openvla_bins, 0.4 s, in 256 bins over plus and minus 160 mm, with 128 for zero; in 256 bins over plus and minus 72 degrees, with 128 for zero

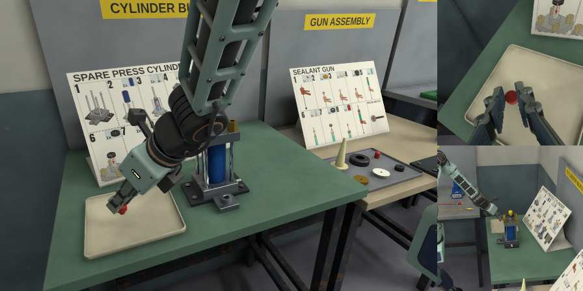R -192 108 543, -59 55 60, 45 -39 80, 19. Base. Camera 400, -1 -90 -44

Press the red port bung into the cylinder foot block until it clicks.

196 127 111 128 119 123 13 128 128 128
